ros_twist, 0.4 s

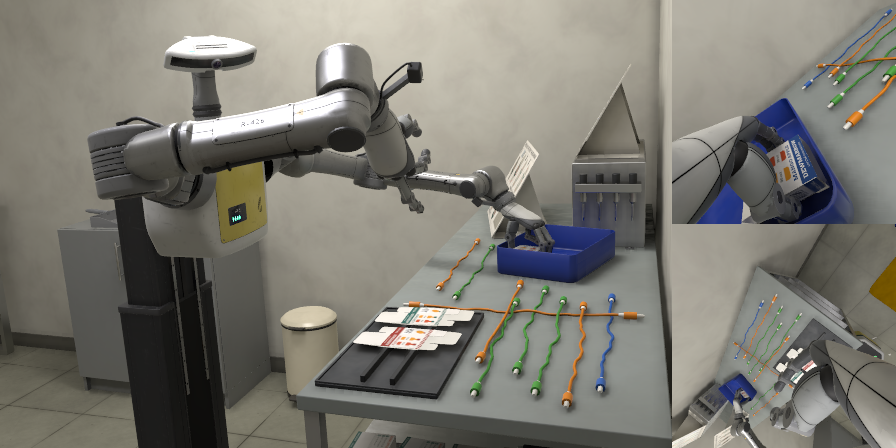R 626 -297 435, 7 100 -5, 11 -6 -99, 62, tips 15 28 134, 25 64 135, 5 150 123, -11 65 131. L 688 498 41, 5 -5 -100, -97 24 -6, 63, tips 12 -11 134, 26 -89 135, 7 -90 135, -11 -46 60. Base. Camera 945 -1412 563, -38 90 -21, 92 37 -7

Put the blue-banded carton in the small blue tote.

right_twist: {linear: {x: 0.000, y: 0.000, z: 0.000}, angular: {x: 0.00, y: 0.00, z: 0.00}}
right_gripper: {position: 0.063}
right_thumb: {thumb_x: 0.000, thumb_y: 0.000, thumb_z: 0.000}
right_index: {index_x: 0.000, index_y: 0.000, index_z: 0.000}
right_middle: {middle_x: 0.000, middle_y: 0.000, middle_z: 0.000}
right_ring: {ring_x: 0.000, ring_y: 0.000, ring_z: 0.000}
left_twist: {linear: {x: -0.007, y: -0.004, z: -0.036}, angular: {x: 0.00, y: 0.00, z: 0.00}}
left_gripper: {position: 0.048}
left_thumb: {thumb_x: 0.000, thumb_y: 0.000, thumb_z: 0.000}
left_index: {index_x: 0.000, index_y: 0.000, index_z: 0.000}
left_middle: {middle_x: 0.000, middle_y: 0.000, middle_z: 0.000}
left_ring: {ring_x: 0.000, ring_y: 0.000, ring_z: 0.000}
cmd_vel: {linear: {x: 0.000, y: 0.000}, angular: {z: 0.000}}
